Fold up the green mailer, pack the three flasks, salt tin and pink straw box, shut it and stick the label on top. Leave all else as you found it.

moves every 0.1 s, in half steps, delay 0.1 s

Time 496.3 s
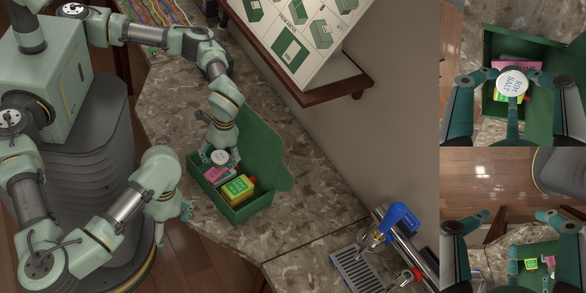C551 R481737376500600500510500600087t500448647i545526647m456526647e435691326 L516748438500600500520500598053t500534646i530483646m470483646e496696505

L502546507
L499538504
L497528503
L497514500
hold
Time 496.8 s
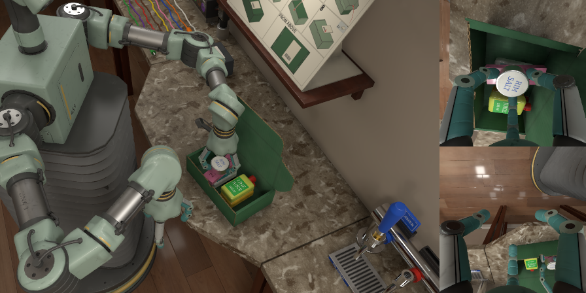C551 R481737376500600500510500600087t500448647i545526647m456526647e435691326 L517756439500600500520500598053t500534646i530483646m470483646e495702506

L499500502
hold
L497498503
hold
Lt500496499i495503499m505502499
Lt500499500i499500500m501500500
Lt500502500i501499500m499499500
Lt500503500i502499500m498499500
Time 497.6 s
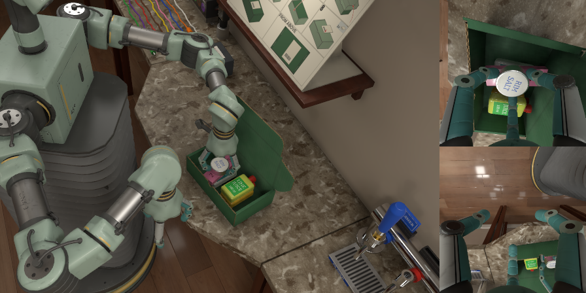C551 R481737376500600500510500600087t500448647i545526647m456526647e435691326 L517757439500600500520500598054t500534646i530482647m469482646e495703506

Lt500504500i503498500m497498500
Lt500508500i507496500m493496500
hold
Li505497500
Lt500503500
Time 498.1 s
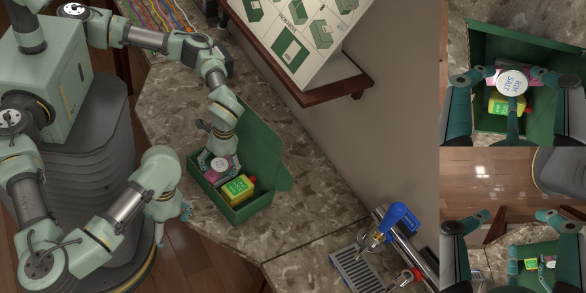C551 R481737376500600500510500600087t500448647i545526647m456526647e435691326 L517757439500600500520500598070t500543646i537479647m463478646e495703506

hold
L497482503500502500500
L496456505
L491424511501508496500
L482396521499518492500
L473378532500526487500
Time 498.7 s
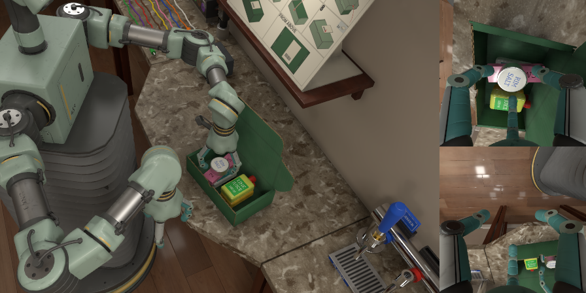C551 R481737376500600500510500600087t500448647i545526647m456526647e435691326 L517752439500600500521500598073t500545646i538478647m462478646e496699506

L466368540500532484500
L465364544500536484500
L466364550500540484500e492412550
L466366555499542483500e487414559
L468370562497544482500
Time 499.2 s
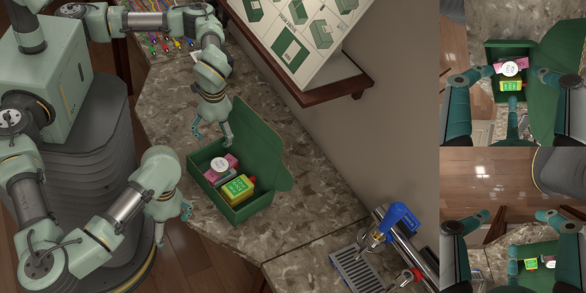C551 R481737377500600500510500600087t500448647i545526647m456526647e435691326 L512726446511599499541497591073t500545646i538478647m462478646e496681515

L470380566497546482500
L473392569495546481500
L476414572495548481500
L481438573493546481500
L487468575491546479500
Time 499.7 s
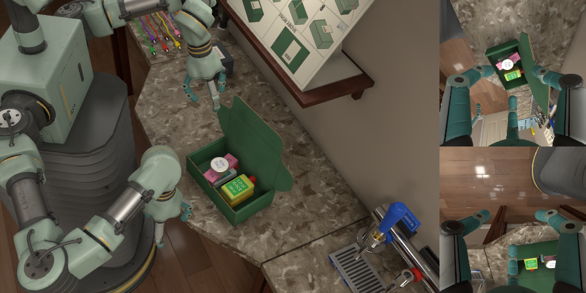C551 R481737377500600500510500600087t500448647i545526647m456526647e435691326 L507703458522597491567492574073t500545646i538478647m462478646e491667531

L489494575491544479500
L492518577490544478500
L494538579490544478500
L495554577488544477500
L497564578488544477500
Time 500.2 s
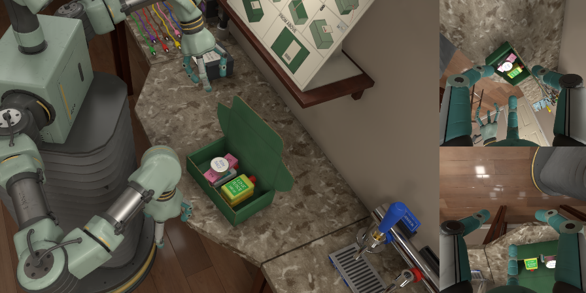C551 R481737376500600500510500600087t500448647i545526647m456526647e434691326 L505702473531592476585484550073t500545646i538478647m462478646e486672553

L498572577488544477500
L498576577488542477500
L499580575488542477500
L501582574489542475500
L500582571489540475500
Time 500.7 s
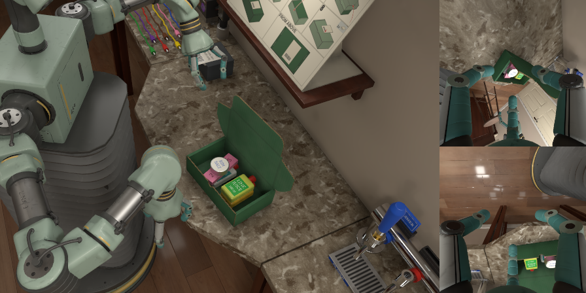C551 R481737377500600500510500600087t500448647i545526647m456526647e434691326 L506716487535584458593473525073t500545646i538478647m462478646e473691577

L500576565491538477500
L501568558491532479500
L501556548493528484500
L502542535495520488500
L500524521
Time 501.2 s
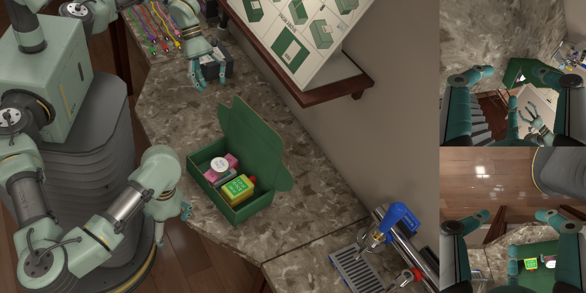C551 R481737377500600500510500600087t500448647i545526647m456526647e434691326 L506731500535575444592460503073t500545646i538478647m462478646e453703593

hold
hold
L497498500
hold
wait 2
L497498497
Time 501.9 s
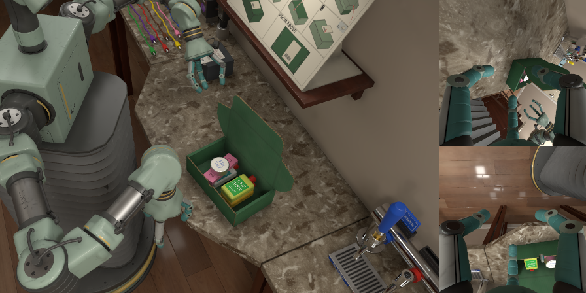C551 R481737377500600500510500600087t500448647i545526647m456526647e435691326 L507735502534573441590457499073t500545646i538478647m462478646e449704595

hold
hold
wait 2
B500498502
B501491508
B501482517
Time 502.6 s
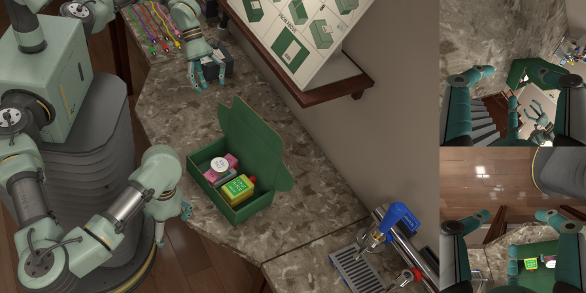C551 R482737377500600499509501600087t500448647i545526647m456526647e435691326 L506735502534573441590457500073t500545646i538478647m462478646e449704595

L498496493 B502472527
B503463535
B504455543
B505448549
B506442555
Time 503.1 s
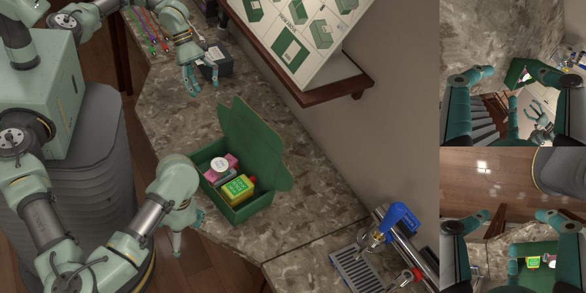C551 R492737370500600500497500600087t500448647i545526647m456526647e449691315 L501735497541573446590457511073t500545646i538478647m462478646e435704584

B507438560
B508435563
B508433565
B508432565
B508433565
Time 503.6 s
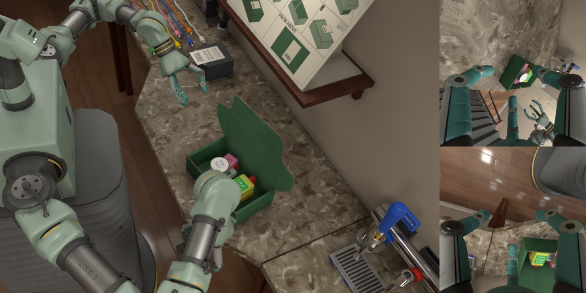C551 R513737362500600500474500597087t500448647i545526647m456526647e483691299 L492735487553573457585457531073t500545646i538478647m462478646e409704558

B507435562
B507438559
B506443554
B505450548
B504457541
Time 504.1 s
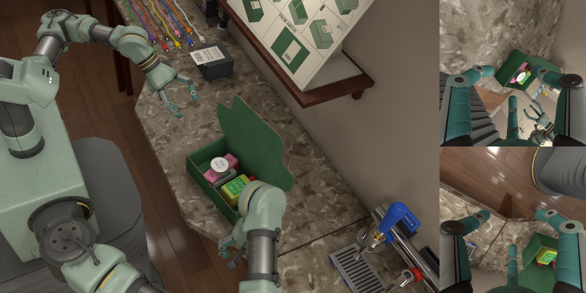C551 R534737357500600500454500589087t500448647i545526647m456526647e520691290 L487735475561574470576457549073t500545646i538478647m462478646e389704525

B503465534
B502474526
B501484516
B501493507
hold
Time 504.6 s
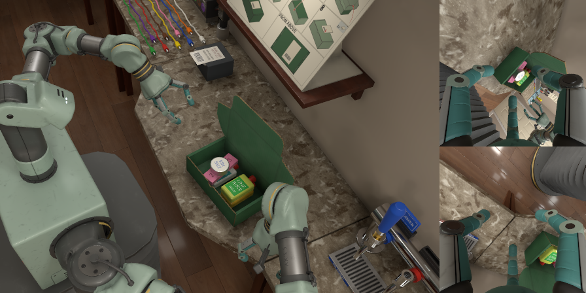C551 R544737357500600500445500584087t500448647i545526647m456526647e539691289 L485735470563574476571457556073t500545646i538478647m462478646e381704507

hold
hold
hold
hold
R502488513510488498500t500507500i493496500m506496500 L515492504502510494500t500493500i494504500m506504500
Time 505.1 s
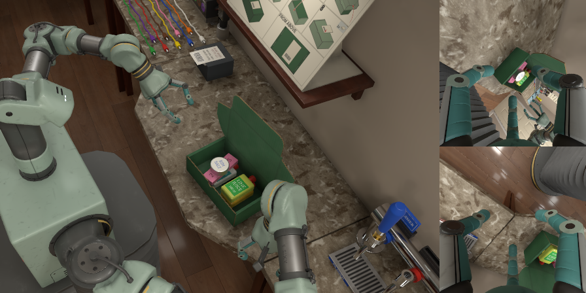C551 R544737358500600500445501583087t500448647i545526647m456526647e539691289 L484735471563573476571457557073t500545646i538478647m462478646e381704507

R507478529519476495500t500511500i490494500m510494500 L528490516505522488500t500488500i490506500m510506500
R511470543528464492500t500512500i490494500m510494500 L539486522506530484500t500488500i490506500m510506500
R513468547531462492500t500512500i489494500m510494500 L543484526507534482500t500489500i490506500m510506500
R514468548532460493500t500513500i489494500m511494500 L545484525507536482500t500495500i496502500m504502500
R514468548532460493500t500513500i489494500m511494500 L547484524508536481500t500493498i490506497m510505497
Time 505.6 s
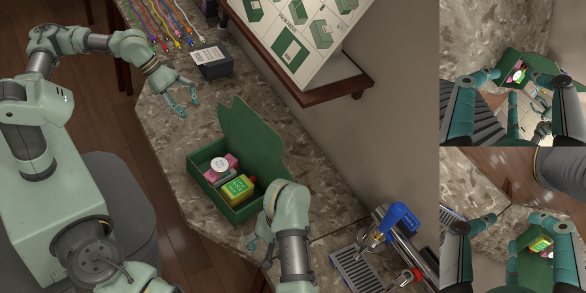C551 R546733365503599514431492571059t500463647i533519647m467519647e539692289 L491733474565569468575450543046t500531646i527484647m473484646e384705508

R514468548533460491500t500503500i496498500m505497500 L547484524508536481500t500498500i497502500m502501500
R514468548533460491500t500510497i489494496m511493496 L546484523508536481500t500497501i496502501m503502501
R513468547533460491500t500504500i497498500m503498500 L546482523508536481500t500498501i500500501
R513470547532460493500t500508497i492495497m508495497 L545484525508534481500t500493498i490506496m510506497
R514468548533460491500t500515494i483490492m517490492 L545484525507534482500t500482492i477513487m523513488
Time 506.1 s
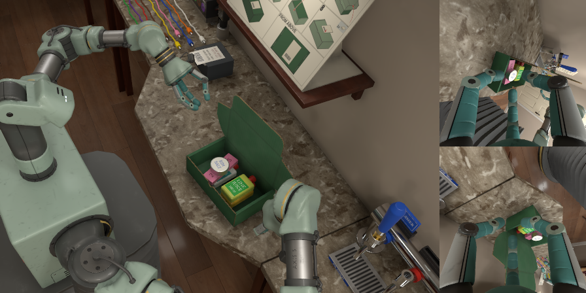C551 R549727376500593536413483546033t500476646i521512645m479512646e539694288 L500730479563563455576439521036t500526646i522487647m477487647e393707508

R513468550532460493500t500502500i498499500m502499500 L542484522507532482500t500500501i501499501m500500501
R514468548533460491500t500495503i505503503m495503503 L539486519506530484500m493496503
R514468548532460493500t500490504 L531488516506526487500
R514468548533460491500 L521490510t500504501
R513468550533460491500 L510492503502508494500
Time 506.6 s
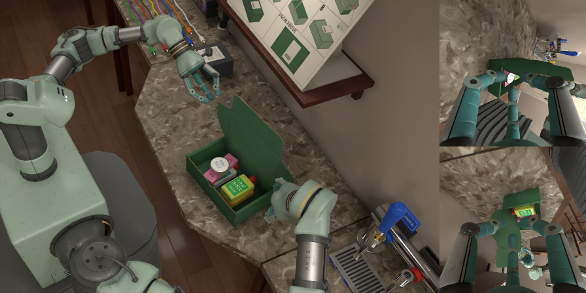C551 R552721386492583555403480516031t500476646i520511646m480512646e540697290 L509728483559559445572430503031t500524647i520488647m480488646e404709508

R513470550533460491500
R513470550532462493500
R511470552532462493500
R511470552532460493500
R509470552533460491500 L498498499
